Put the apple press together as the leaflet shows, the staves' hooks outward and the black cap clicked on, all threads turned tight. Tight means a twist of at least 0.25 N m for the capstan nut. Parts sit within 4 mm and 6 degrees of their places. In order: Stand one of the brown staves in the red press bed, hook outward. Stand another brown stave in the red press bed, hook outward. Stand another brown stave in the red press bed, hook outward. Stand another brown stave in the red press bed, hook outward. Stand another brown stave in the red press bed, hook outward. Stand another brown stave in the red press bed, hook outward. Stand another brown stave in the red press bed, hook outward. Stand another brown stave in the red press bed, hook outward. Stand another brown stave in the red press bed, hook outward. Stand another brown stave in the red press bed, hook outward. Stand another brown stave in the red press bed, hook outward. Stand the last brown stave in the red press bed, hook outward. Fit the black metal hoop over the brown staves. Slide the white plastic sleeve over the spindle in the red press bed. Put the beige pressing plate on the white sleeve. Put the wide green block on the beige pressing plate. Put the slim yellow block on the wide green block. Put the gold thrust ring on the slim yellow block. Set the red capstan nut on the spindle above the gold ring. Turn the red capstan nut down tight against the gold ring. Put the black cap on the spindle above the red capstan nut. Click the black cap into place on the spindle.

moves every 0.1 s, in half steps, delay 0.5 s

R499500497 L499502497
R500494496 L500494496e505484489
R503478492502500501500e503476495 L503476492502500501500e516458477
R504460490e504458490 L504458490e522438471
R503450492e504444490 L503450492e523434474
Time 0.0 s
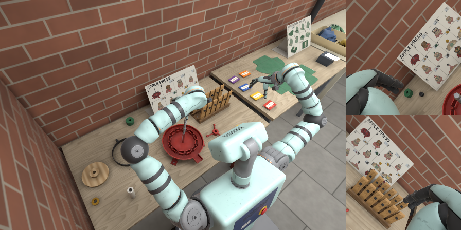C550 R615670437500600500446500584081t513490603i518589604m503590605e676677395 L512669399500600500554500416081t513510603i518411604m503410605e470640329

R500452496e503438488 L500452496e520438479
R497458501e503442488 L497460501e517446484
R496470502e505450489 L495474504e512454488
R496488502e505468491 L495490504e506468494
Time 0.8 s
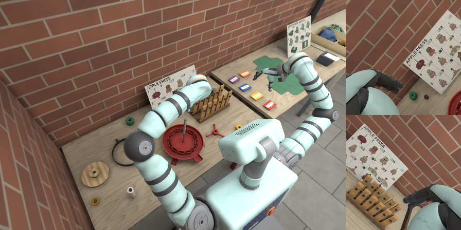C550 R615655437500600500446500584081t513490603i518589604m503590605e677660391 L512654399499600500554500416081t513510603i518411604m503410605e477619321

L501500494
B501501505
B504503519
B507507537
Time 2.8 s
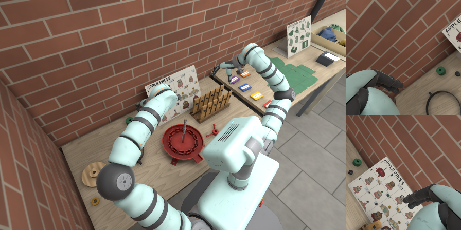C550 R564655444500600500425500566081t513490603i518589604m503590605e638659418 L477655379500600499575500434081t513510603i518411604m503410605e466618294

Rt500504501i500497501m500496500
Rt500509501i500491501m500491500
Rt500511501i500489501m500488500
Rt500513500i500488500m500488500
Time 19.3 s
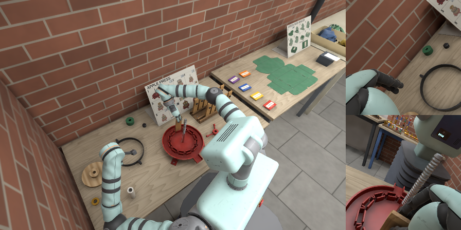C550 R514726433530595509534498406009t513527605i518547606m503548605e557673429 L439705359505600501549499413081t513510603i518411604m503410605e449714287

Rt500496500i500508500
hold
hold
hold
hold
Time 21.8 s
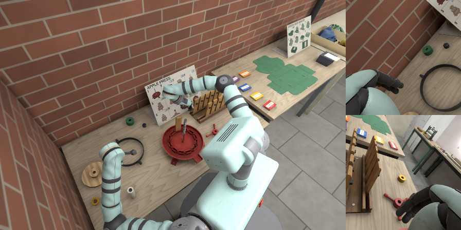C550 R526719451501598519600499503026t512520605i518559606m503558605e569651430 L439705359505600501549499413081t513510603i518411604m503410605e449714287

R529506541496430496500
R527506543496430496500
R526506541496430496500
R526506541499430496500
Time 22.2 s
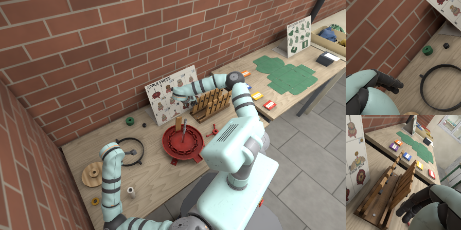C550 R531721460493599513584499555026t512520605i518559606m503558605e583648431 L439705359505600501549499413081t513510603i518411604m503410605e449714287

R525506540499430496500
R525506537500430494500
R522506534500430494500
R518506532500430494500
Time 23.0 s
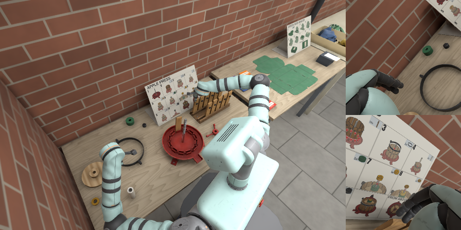C550 R542723477496600500491500600026t512520605i518559606m503558605e613652429 L439705359505600501549499413081t513510603i518411604m503410605e449714287

R503510500
hold
hold
hold
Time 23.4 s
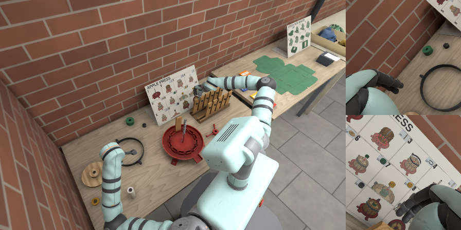C550 R545725484499600500447500585026t512520605i518559606m503558605e617654428 L439705359505600501549499413081t513510603i518411604m503410605e449714287

hold
R499502496
hold
hold
hold
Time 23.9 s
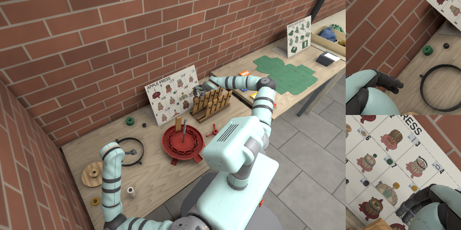C550 R546726484500600500441500581026t512520605i518559606m503558605e617654428 L439705359505600501549499413081t513510603i518411604m503410605e449714287

R500522500
R499542501t500502500i500498500
R499548499m500498500
R500546497t500504500i500495500m500497500
R500528497t500506500i500493500m500495500
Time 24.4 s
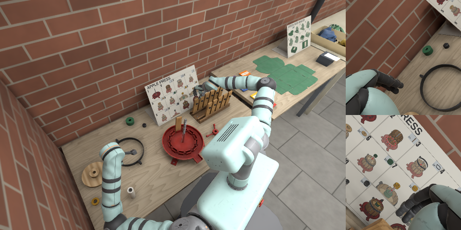C550 R546726484500600500441500581026t512520605i518559606m503558605e617654428 L439705359505600501549499413081t513510603i518411604m503410605e449714287

Ri500493500m500495500
Rt500505500i500493499m500495500
Rt500505500i500493499m500495500
Rt500505500i500493500m500495500
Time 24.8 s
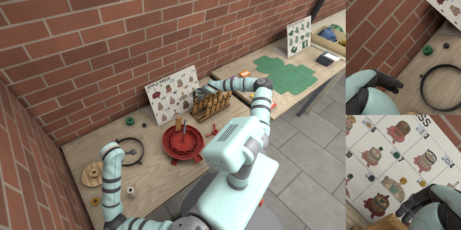C550 R545736484500600500441500581022t512522605i518556606m503557605e614657430 L439705360505600501549499413081t513510603i518411604m503410605e449714287

Rt500500499i500499500m500495500
R501502499t500504499i500497499m500499500
Rt501508498i499494497m500499499
Rt502514496i499494497m500499498
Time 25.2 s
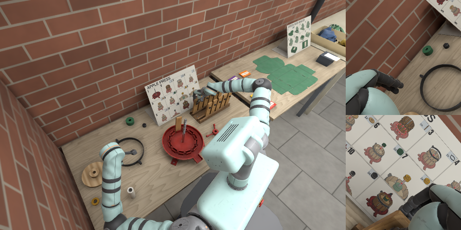C550 R545737484500600500441500581010t512527605i518548606m503551605e614657431 L439705359505600501549499413081t513510603i518411604m503410605e449714287

R500496497t502516495i499493496m501497498
R500474497
R500452497t502514496
R491442490500512500500m500497499
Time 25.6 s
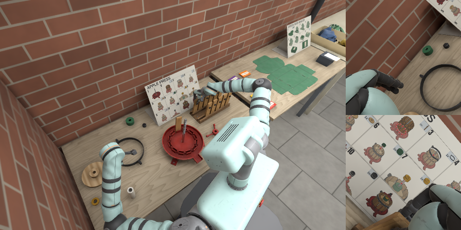C550 R545737484500600500441500581008t512526605i518545606m503548606e614658431 L439705359505600501549499413081t513510603i518411604m503410605e449714287

R477440480500526500500
R459436470499544499500
R445434460499562499500e444466507
R440434457500572500500
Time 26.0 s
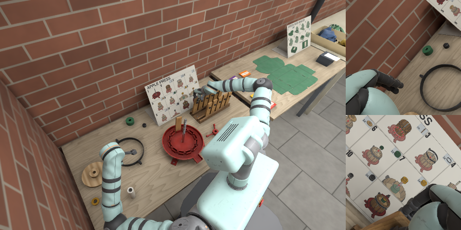C550 R545732484500600500441500581007t512529605i517547606m504548605e616656429 L439705360505600501549499413081t513510603i518411604m503410605e449714287

R443440457503574500500
R448448460501576499500
R452456462500576500500
R450468453500574500500
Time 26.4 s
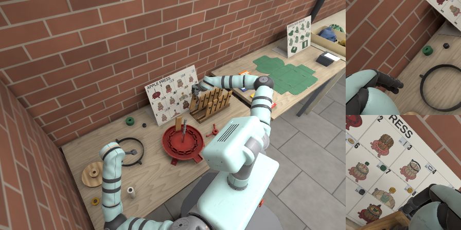C550 R537718479500600499470501595007t512529605i517547606m504548605e610651430 L439705360505600501549499413081t513510603i518411604m503410605e449714287

R448478442500574497500
R443486428500574497500
R439496417500574500500
R437504409500574500500
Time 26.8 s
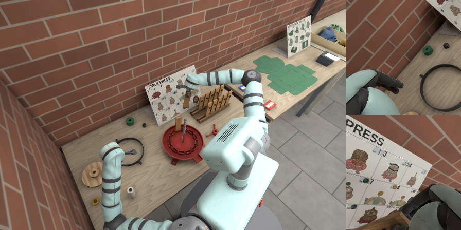C550 R526706470499600500526500596007t512529605i517547606m504548605e591643430 L439705359505600501549499413081t513510603i518411604m503410605e449714287

R438510408500574500500
R448514412499574499500
R460516423499574499500
R476520438500572500500
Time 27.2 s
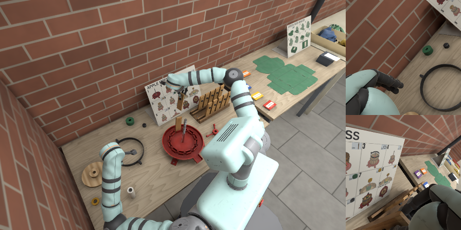C550 R513702456500600500574500567007t512529605i517547606m504548605e566640424 L439705359505600501549499413081t513510603i518411604m503410605e449714287

R493526450500572500500
R509530465499574501500
R521532478499572501500
R526534484499566501500
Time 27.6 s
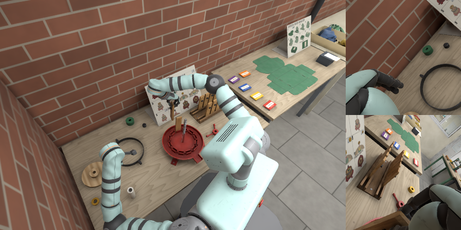C550 R501705437501600501599499516007t512529605i517547606m504548605e547645416 L439705359505600501549499413081t513510603i518411604m503410605e449714287

R525534489500558500500
R517534495500536500500
R509532498500514500500
R503520497499504501500
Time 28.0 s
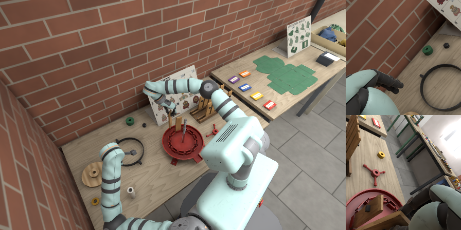C550 R501711428501600500593499462007t512529605i517547606m504548605e547654420 L439705359505600501549499413081t513510603i518411604m503410605e449714287

hold
R503500497500500500500t501512496
hold
R503500500
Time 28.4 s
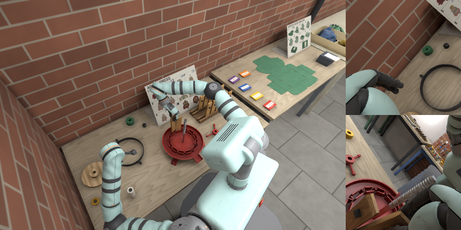C550 R504718427501600500578499437007t513529605i517547606m504548605e553662426 L439705359505600501549499413081t513510603i518411604m503410605e449714287

R504502502497504508500e515512511
R507502502494506514500
R507502502495504510500
hold
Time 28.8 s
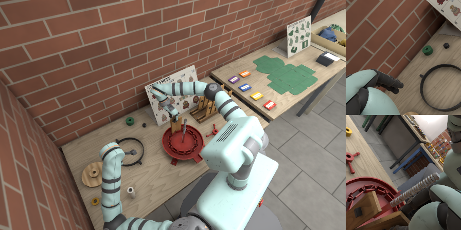C550 R505718427501600499578499437007t512529605i517547606m504548605e553663426 L439705359505600501549499413081t513510603i518411604m503410605e449714287

R501502499
hold
hold
hold
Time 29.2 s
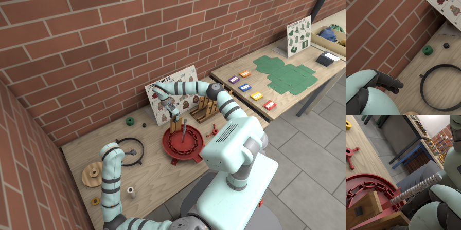C550 R505719427495600496576502435007t512529605i517547606m504548605e557665428 L439705359505600501549499413081t513510603i518411604m503410605e449714287

hold
hold
hold
hold
hold
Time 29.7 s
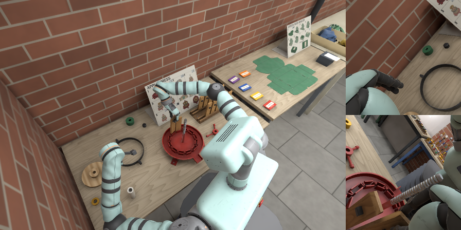C550 R505719427495600496576502435007t512529605i517547606m504548605e558665429 L439705359505600501549499413081t513510603i518411604m503410605e449714287

R503504497
R503508497499500501500
R501510499
R501512499
R501512499
R501512499
R503512497
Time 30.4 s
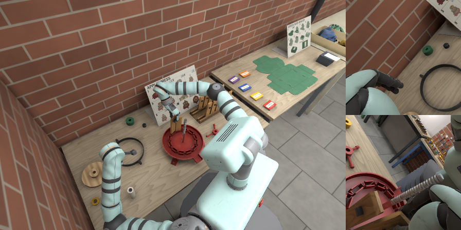C550 R505720427494600496576502435007t512529605i517547606m504548605e558666429 L439705359505600501549499413081t513510603i518411604m503410605e449714287

R503512497
R501510499
R501510499
R501512499
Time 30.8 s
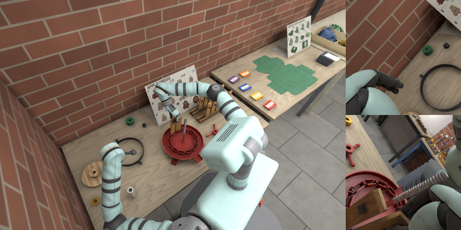C550 R505722427494600495576501435007t512529605i517547606m504548605e557667429 L439705359505600501549499413081t513510603i518411604m503410605e449714287

R501512499
R501512499
R503512497
R503508497
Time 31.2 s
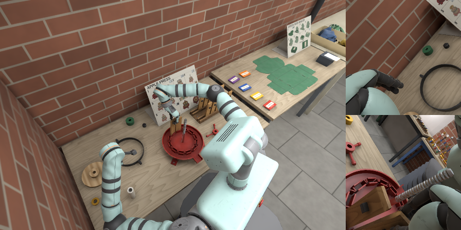C550 R505724427494600495576501435007t512529605i517547606m504548605e557668429 L439705359505600501549499413081t513510603i518411604m503410605e449714287

R501504499
hold
hold
R501502499
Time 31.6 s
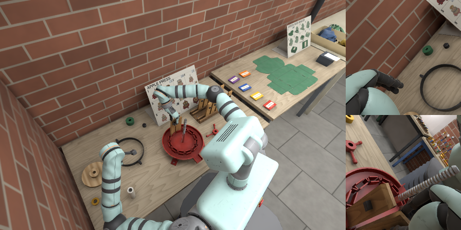C550 R505727427494600495576501435007t512529605i517547606m504548605e557670429 L439705359505600501549499413081t513510603i518411604m503410605e449714287

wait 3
Rt500507498i500495498m500498499
Rt500501500i500499500m500499500
Rt500499500i500501500m500501500
Rt500499500i500501500m500502500
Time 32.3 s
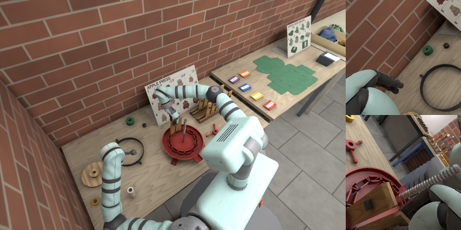C550 R505727427494600496576502435009t512527605i517548606m504549605e557670429 L439705359505600501549499413081t513510603i518411604m503410605e449714287

Rt500498500i500502500m500503500
Rt500498500i500503500m500503500
Rt501494500i500509500m500507500
Rm500507500
hold
Ri500502499
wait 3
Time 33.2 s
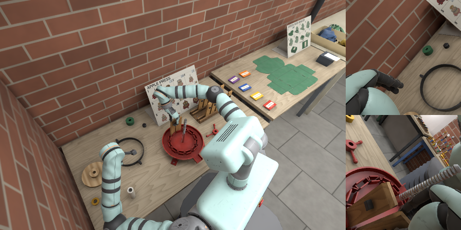C550 R505727427494600495576502435019t512523605i517554606m504555605e557670429 L439705359505600501549499413081t513510603i518411604m503410605e449714287

hold
R501490499
R501464499
R503434497
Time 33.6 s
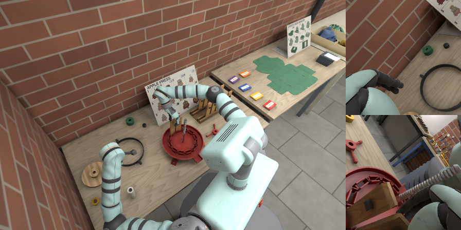C550 R505727427494600495576502435025t513521605i517558605m504558605e557670429 L439705359505600501549499413081t513510603i518411604m503410605e449714287

R503408497
R503400497
R501414499
R501442499
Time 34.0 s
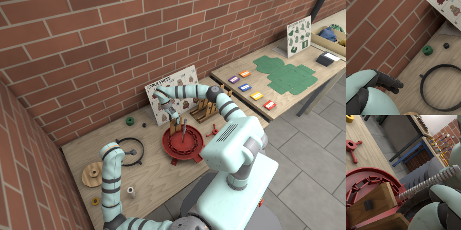C550 R505725427494600495576501435025t513521605i517558605m504558605e557668429 L439705359505600501549499413081t513510603i518411604m503410605e449714287

R501474499
hold
hold
hold
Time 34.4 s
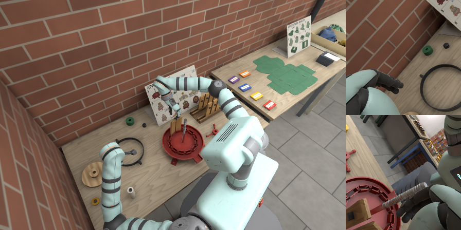C550 R505705427494600496576502435025t513521605i517558605m504558605e558655427 L439705359505600501549499413081t513510603i518411604m503410605e449714287

hold
R505504503500498503500
R513512521502486509500
R527524548505468517500
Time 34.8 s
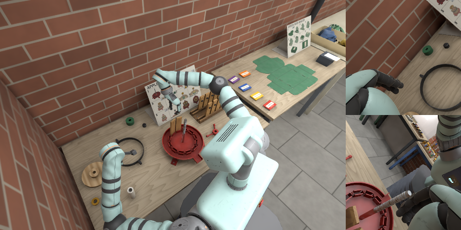C550 R505699427494600495576502435025t513521605i517558605m504558605e558652426 L439705359505600501549499413081t513510603i518411604m503410605e449714287

R541534573507448526500
R557540594510428532500
R572542607514410533500
R585542612515392529500
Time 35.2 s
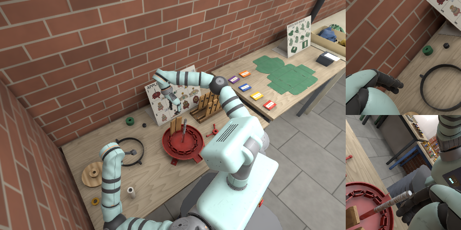C550 R506700428492600495577503436025t513521605i517558605m504558605e559652426 L439705359505600501549499413081t513510603i518411604m503410605e449714287

R596538607519376521500
R604534595521366508500
R609528577523362498500
R609522555526362487500
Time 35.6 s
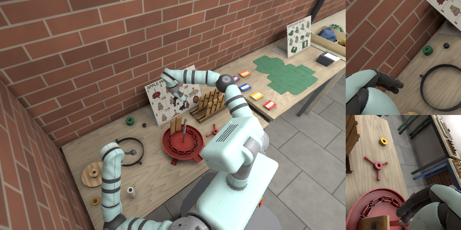C550 R515707446474596493594523476025t513521605i517558605m504558605e575652431 L439705359505600501549499413081t513510603i518411604m503410605e449714287

R602516535528366477500
R591512518528376472500
R578506506528392472500
R562502498527410473500
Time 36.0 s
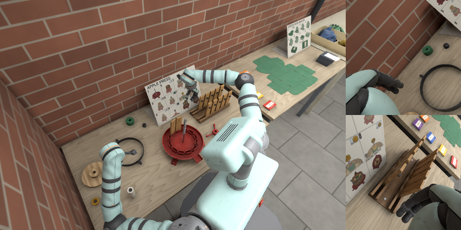C550 R536715468476595479569532565025t513521605i517558605m504558605e601652432 L439705359505600501549499413081t513510603i518411604m503410605e449714287

R544500492524430476500
R529500490518452481500
R516500494510474491500
R506500497503490497500
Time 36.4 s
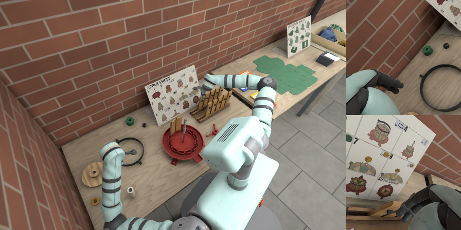C550 R558719476510599492486509599025t513521605i517558605m504558605e625654424 L439705359505600501549499413081t513510603i518411604m503410605e449714287

hold
hold
hold
hold
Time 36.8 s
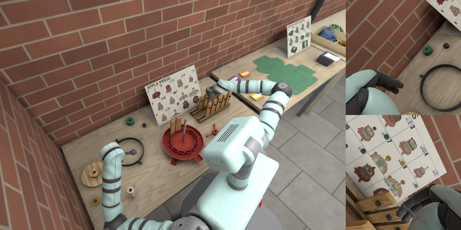C550 R567718475524596517443500582025t513521605i517558605m504558605e635654418 L439705359505600501549499413081t513510603i518411604m503410605e449714287

R500500497
hold
R499500499
hold
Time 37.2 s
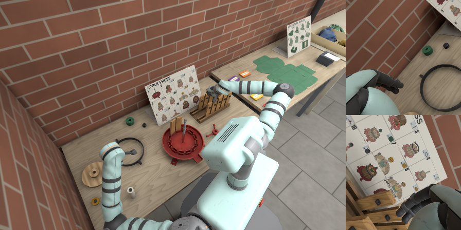C550 R568718475524596517441500581025t513521605i517558605m504558605e635654418 L439705359505600501549499413081t513510603i518411604m503410605e449714287

R500500497
hold
R500516497
R500542497
R500558497
R499560499t500502499i500501500m500499500
R500558497t500504499
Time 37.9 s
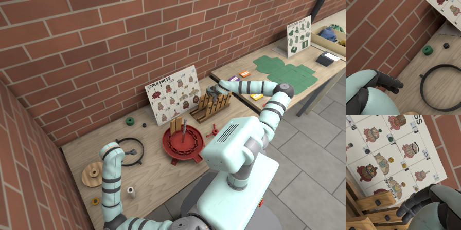C550 R567718475524596517441500581025t513521605i517558605m504558605e635654418 L439705359505600501549499413081t513510603i518411604m503410605e449714287

R501552499t500508499i500497500m500498500
R500536497t500502500i500498500m500497500
R500516497t500503500i500496500m500495500
Rt500502500i500496500m500495500
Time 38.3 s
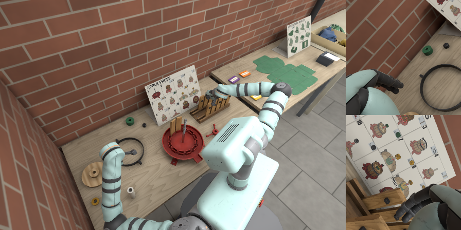C550 R567729475524596517441500581025t513521605i517558605m504558605e632655421 L439705360505600501549499413081t513510603i518411604m503410605e449714287

Rt500503500m500495500
Rt500503500i500496500m500495500
Rt500503500i500496500m500495500
Rt500501500i500496500m500494499
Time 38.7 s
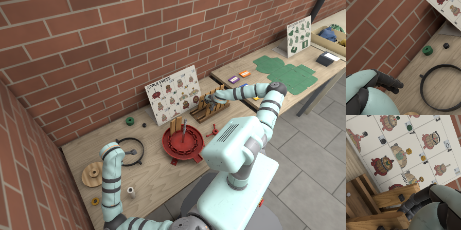C550 R567737475524596517441500581017t513526604i517556605m504555605e629657423 L439705360505600501549499413081t513510603i518411604m503410605e449714287

Rt500498500i500496500m500500499
Ri500495500
Ri500497500
Rt500506499i500499499m500497500
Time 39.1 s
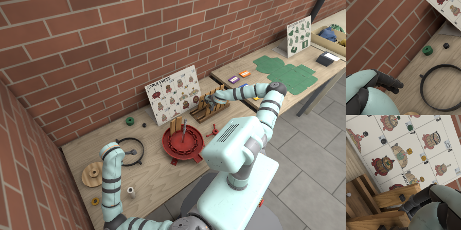C550 R567737475524596517441500581009t513528604i517551605m504550606e629657423 L439705359505600501549499413081t513510603i518411604m503410605e449714287

Rt501511497i500498498m500496499
Rt501514496i500495498m500495499
Rt501511497i500494498
R501484499
